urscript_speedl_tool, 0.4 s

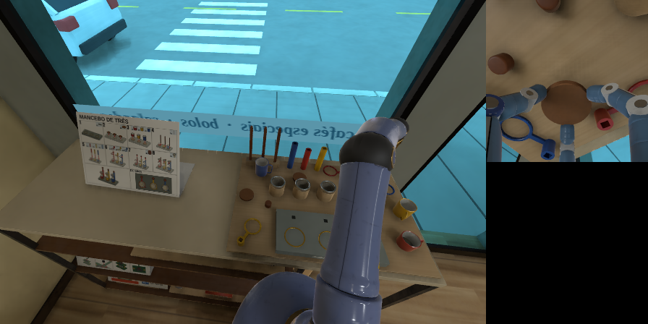R 466 635 517, 1 100 1, -30 -1 96, 51, tips 0 -34 146, 28 17 145, -29 17 146. Base. Camera 698, 0 72 70, 100 0 0

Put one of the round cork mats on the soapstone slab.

speedl(in_tool([0.154, -0.104, -0.060, 0.00, 0.00, 0.00]), a=5)
rq_move(190)
set_thumb([0.000, 0.000, 0.000])
set_index([0.002, 0.002, 0.003])
set_middle([-0.003, 0.000, 0.000])
set_base([0.000, 0.000, 0.000])
